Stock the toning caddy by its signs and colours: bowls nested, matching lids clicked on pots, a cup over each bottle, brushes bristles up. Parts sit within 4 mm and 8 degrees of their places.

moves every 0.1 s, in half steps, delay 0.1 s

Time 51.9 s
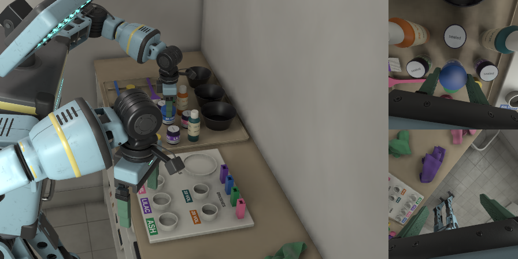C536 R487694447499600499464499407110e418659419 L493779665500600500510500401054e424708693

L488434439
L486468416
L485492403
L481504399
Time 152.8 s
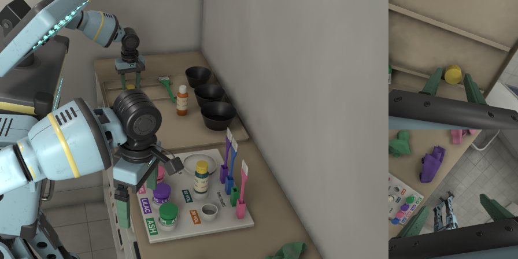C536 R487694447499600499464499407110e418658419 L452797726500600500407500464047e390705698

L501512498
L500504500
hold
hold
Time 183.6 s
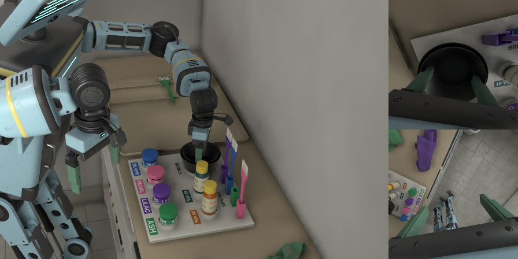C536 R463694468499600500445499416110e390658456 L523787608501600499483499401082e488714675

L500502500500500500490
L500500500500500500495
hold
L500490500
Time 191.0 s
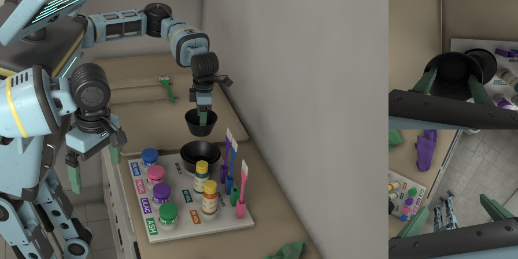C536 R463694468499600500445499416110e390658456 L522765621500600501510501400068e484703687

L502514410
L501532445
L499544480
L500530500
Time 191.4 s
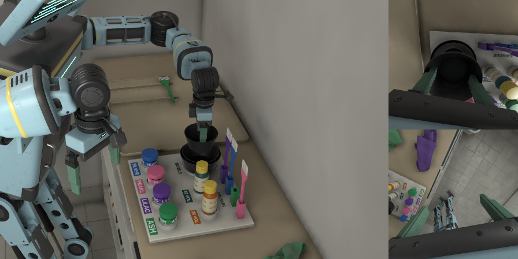C536 R463694468499600500445499416110e390658456 L523770608500600501510501400068e488705677

L501510503
hold
hold
L501518498
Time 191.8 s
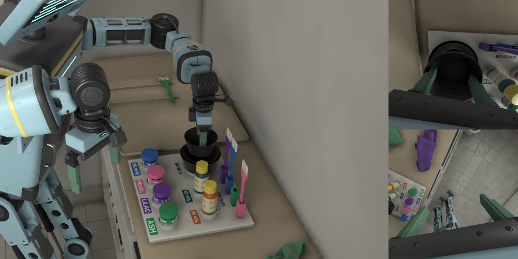C536 R463694468499600500445499416110e390658456 L523772609500600500510500400068e488707677

L503538499
L502550501
L502550501
L500544500
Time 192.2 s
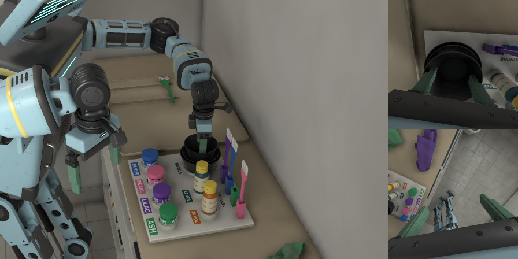C536 R463694468499600500445499416110e390658456 L523780609500600500509500400068e488711676

L500534500
L500518500e501502498
hold
hold
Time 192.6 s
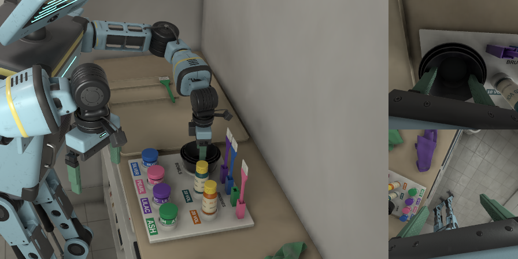C536 R463694468499600500445499416110e390658456 L523786608500600500509500400068e488714675

hold
L500502500499500502490
hold
L500502500500500500494
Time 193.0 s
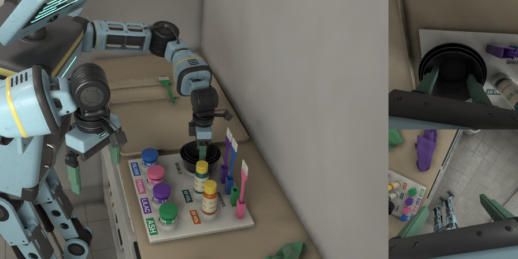C536 R463694468499600500445499416110e390658456 L523786608500600500510500400058e488714675

hold
L500484500
L500458500
L497436508499498502500
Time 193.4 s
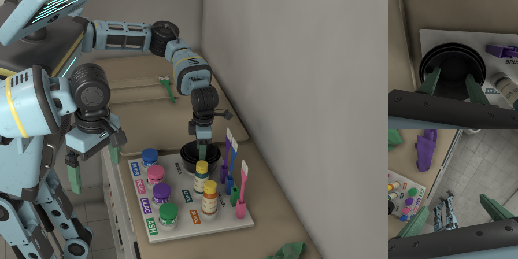C536 R463694468499600500445499416110e390658456 L523784608500600500509500400056e488713675

L493424522499492504500
L485440545500482507469
L478474569498474511500e475484563
L474502586497468515500e467498574
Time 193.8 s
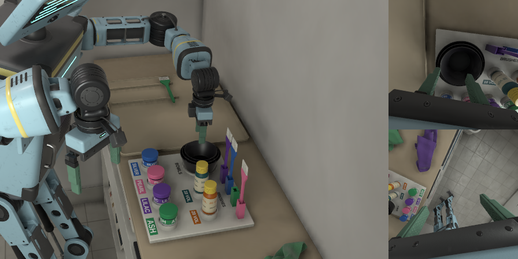C536 R463694468499600500445499416110e390658456 L521771615496600499519500402048e487707681

L473510590494466516500e461504577
L473514588494466516500
L474510586496466514500
L473512588494466513500
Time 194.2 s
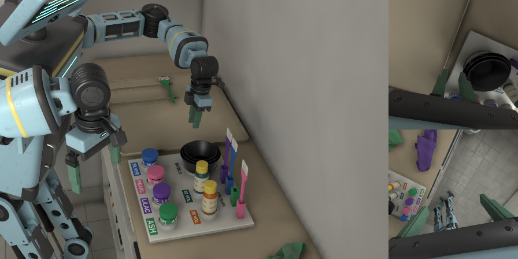C536 R463694468499600500445499416110e390659456 L515773634486599493543500410025e478708697

L474512586491468513500
L474510586491468513500
L476512587491466513500
L476510587491466511500
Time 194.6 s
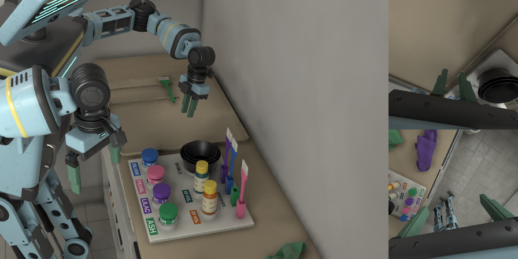C536 R463694468499600500445499416110e390659455 L509775653480597483564500423025e466709712

L476512587491466511500
L477510585489468509500
L478510584487468508500
L478510584487466508500
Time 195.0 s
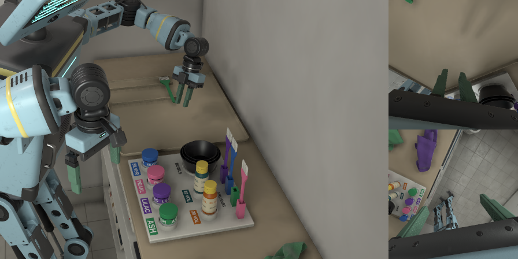C536 R463694468499600500445499416110e390659455 L504777672479593470581500442025e451709723

L478510584487466508500
L478510587487466508500
L480510585487468506500
L480510585485468504500
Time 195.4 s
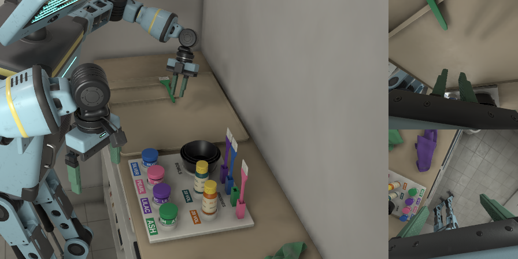C536 R463694468499600500445499416110e390659455 L499779691483588456594500465025e438708729

L480510585485466504500
L481510586486466503500
L481510586486468503500
L481510586486468500500
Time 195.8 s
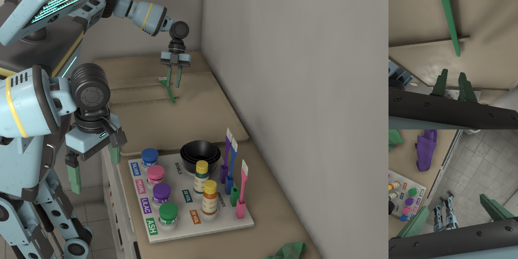C536 R463694468499600500445499416110e390659455 L495781709494582443599500489025e429706732

L481510586486466500500
L483510587486466500500
L483512587486466500500
L486520572489472498500
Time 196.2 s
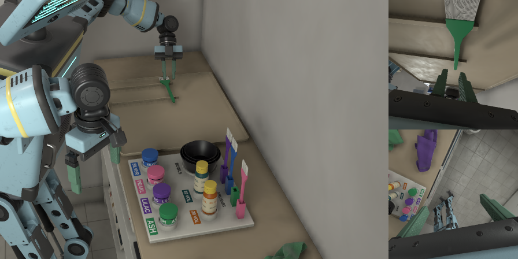C536 R463694468499600500445499416110e390659455 L491783728509575435599500514025e425706733

L492532545492482497500
L497532519
L501518506500498500500
hold
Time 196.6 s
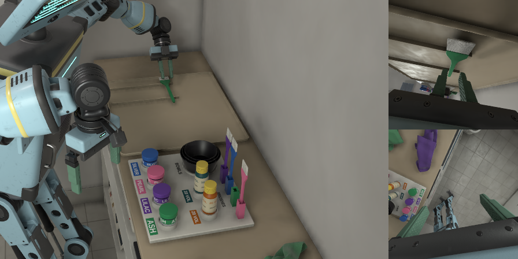C536 R463694468499600500445499416110e390659455 L489789737518572433597500526025e429709732

hold
hold
L502504482
L506510463
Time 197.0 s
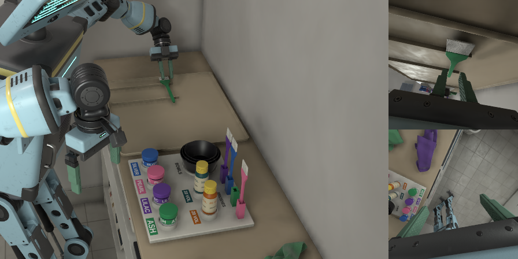C536 R463694468499600500445499416110e390658455 L489789737518572433597500526025e429709732

L508516452500498500500
L508524452
L506534470
L502538489
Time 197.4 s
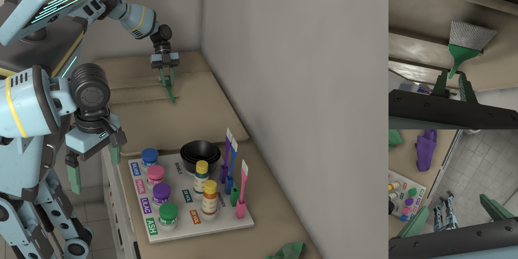C536 R463694468499600500445499416110e390658456 L491794727518572433596500527025e427708733

L500530500
L500516500
L499508502
hold
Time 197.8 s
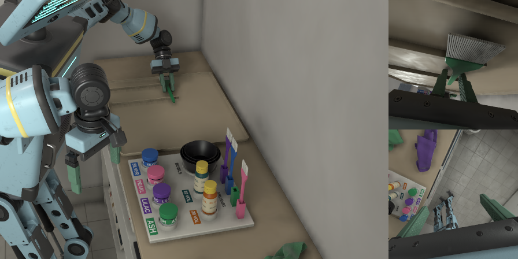C536 R463694468499600500445499416110e390658456 L491798727519572433596500527025e430711732

L500508500500500500483
hold
hold
L506508502
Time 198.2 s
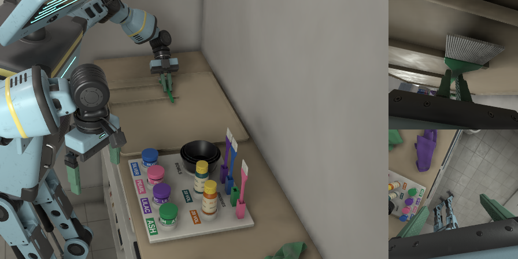C536 R463694468499600500445499416110e390658456 L490798726518571432596501527011e430711732

hold
hold
L506508502503500499490
hold
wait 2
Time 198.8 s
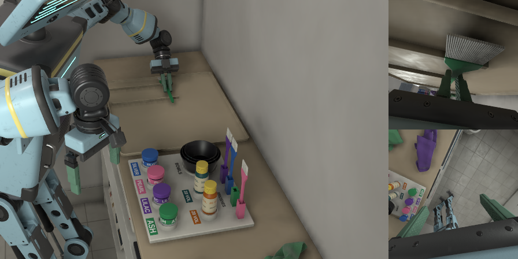C536 R463694468499600500445499416110e390658456 L490798727518571432597501526011e430711732

hold
L506480502
L506450499
L506422484506504499500
L506414463511510502500
L510432437517518504500
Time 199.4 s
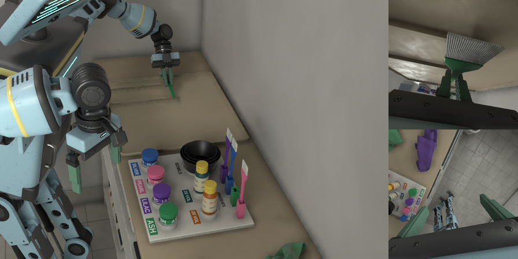C536 R463694469499600500445499416110e390659456 L492789725518573434597500526011e424706733

L518460418521524504500
L522474409526526505500
L523476407527526503500
L523476407526526501500
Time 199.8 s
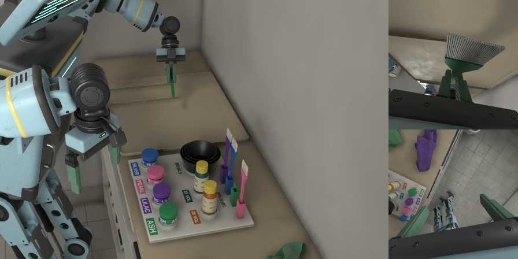C536 R463694468499600500445499416110e390658456 L495778709505583444600500510011e421702734

L522476409526526501500
L524476410526526498500
L525476411527526496500
L527478410527526496500
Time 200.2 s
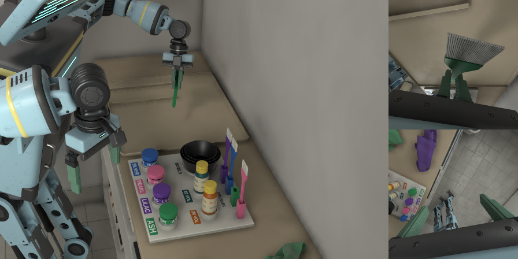C536 R463694468499600500445499416110e390658456 L500773689496592462599500490011e430705732

L527476410525526495500e582516468
L527474410524526492500
L527474410526528491500
L528474408526528491500
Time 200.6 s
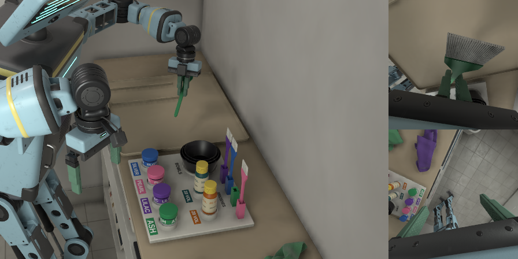C536 R463694468499600500445499416110e390659455 L506767670495598481595499470011e447709725

L529474409526526491500
L529474409524526489500
L529474409523526487500
L530474407522526486500e574486415
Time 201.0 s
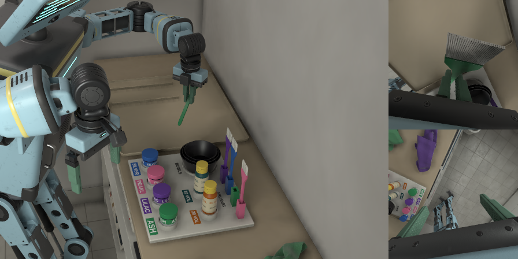C536 R463694468499600500445499416110e390659456 L512762650500600501587500451011e467711711

L530472407520526484500e567480410
L530472407521526483500e560480406
L529476406521526483500e555482402
L533470404518526481500e545464403
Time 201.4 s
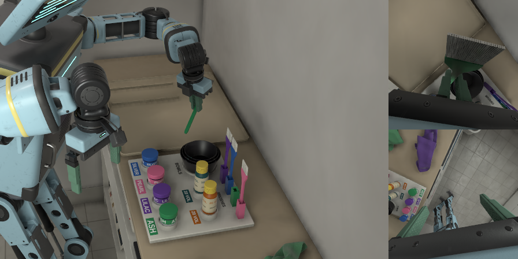C536 R463694468499600500445499416110e390658456 L519756630513598516576500435011e482708692

L532470406518526481500e535454403
L533468404516528479500e528458403
L533472404516528479500e521472403
L533470404516526477500e514476406
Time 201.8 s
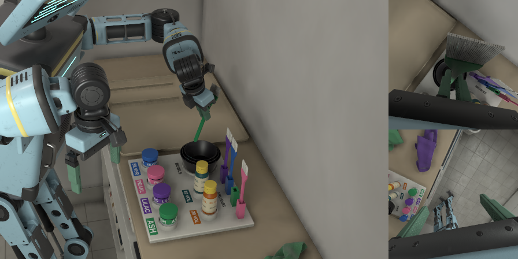C536 R463694468499600500445499416110e390658456 L526749609531592524562500421011e490699670

L533468404514526476500e506476408
L534470402511528476500e501478412
L535470401509528475500e495480413
L532478401509526475500e492488415
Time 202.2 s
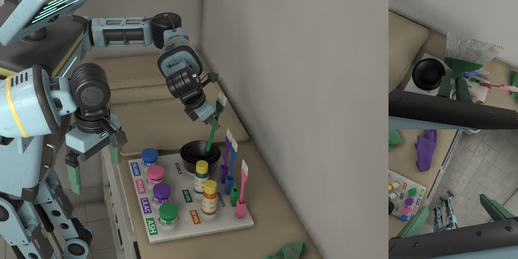C536 R463694468499600500445499416110e390658456 L533743588551582525544500410011e492694649

L529494406508526477500e489498423
L522538435504518483500e492524447
L512578467501510491500e497546472
L506586492e502556489
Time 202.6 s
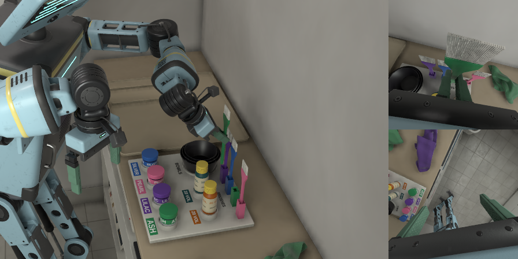C536 R463694468499600500445499416110e390658456 L539743569568571520529500404011e490694633

L503564499e502546497
L500532500
L497510501
hold
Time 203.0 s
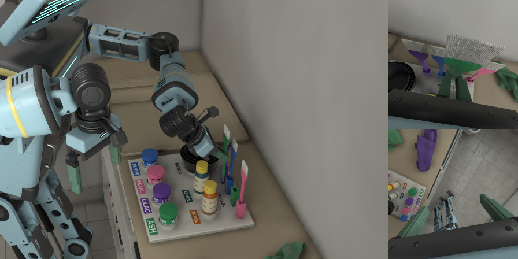C536 R463694468499600500445499416110e390659456 L540756567569570519527500404011e490704632

hold
L520504484
L540506472
L549514477
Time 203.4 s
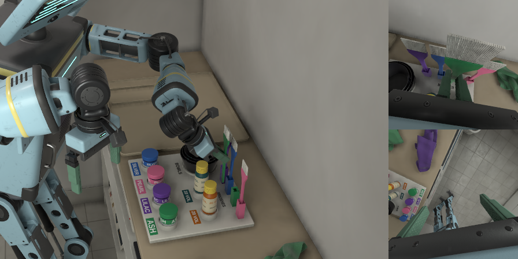C536 R463694469499600500445499416110e390658455 L542757566569570519527500404011e490704630

L547520495500502500500
L529526503
L512526503
L500516500
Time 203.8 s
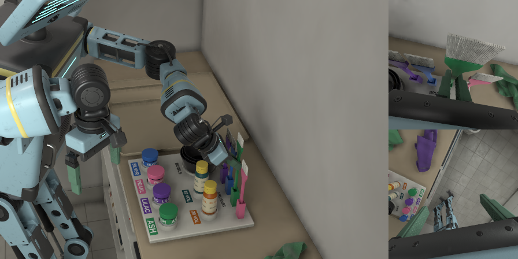C536 R463694468499600500445499416110e390658456 L551761564568570519526500404011e488708625

hold
L500500500
hold
hold
hold
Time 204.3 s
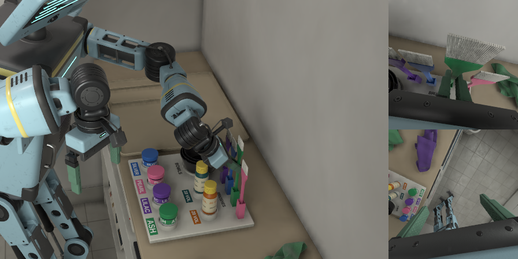C536 R463694468499600500445499416110e390658456 L551763564569570519526500404011e488709625

L501516498
L501532498
L500542500e496518492
L498542499e494516491
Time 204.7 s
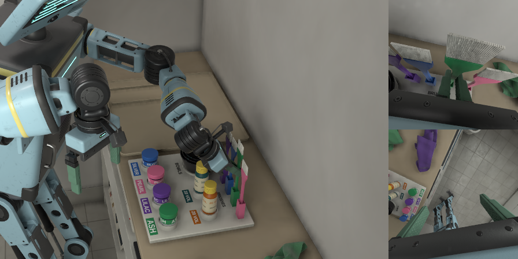C536 R463694468499600500445499416110e390658456 L551768564569570519526500404011e487711624

L501540498e494520491
L500534500
L500520500
hold
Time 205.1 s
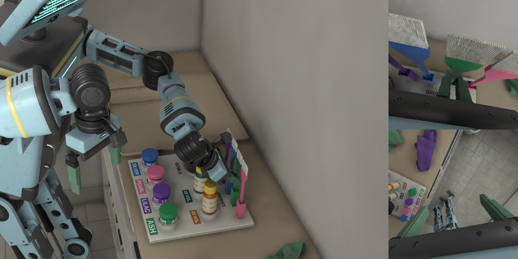C536 R463694468499600500445499416110e390658456 L551775564569570519526500404011e486715623

hold
hold
L500502500499500502514
hold
L500500500500500500500
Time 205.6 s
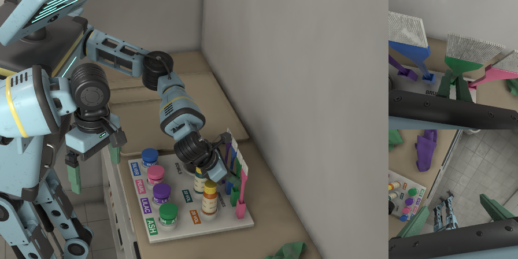C536 R463694468499600500445499416110e390658456 L551776564568571518526500404019e486715623

hold
L488488497
L469470492
L456448490501500503500
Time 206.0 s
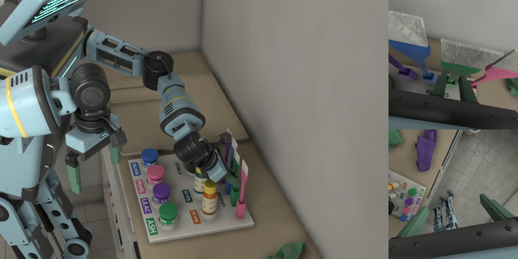C536 R463694468499600500445499416110e390658456 L550775563568571518526500404025e486715623

L451430494499504509500
L453428502496508517540e516450537
L459436511494512527540e515454546
L461444515494514534540e513464549
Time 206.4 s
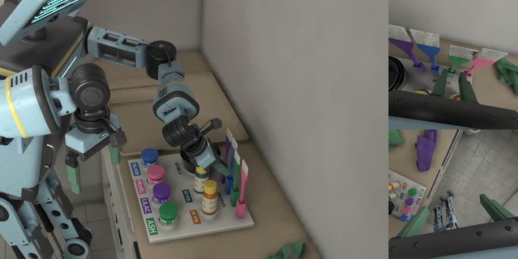C536 R463694468499600500445499416110e390659455 L540761562565575515523500403030e489707628

L462446518494516534540e509470547
L462448518496516536540e508474542
L462444518496516536527e506474535
L461448519497516537500
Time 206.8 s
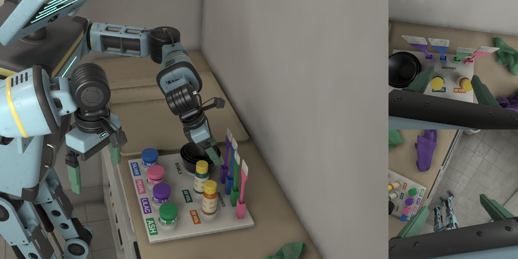C536 R463694468499600500445499416110e390658456 L531749566545589505512500401088e491700638

L462442521498516535500
L461444519500516536500
L461444519501516534500
L466464518502512530500
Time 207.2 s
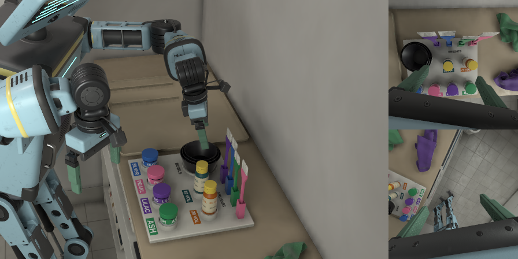C536 R463694468499600500445499416110e390659456 L523737570520598500499500400100e492695643

L477496513503508521500
L488514507502504511500
L496510502499502504500
hold
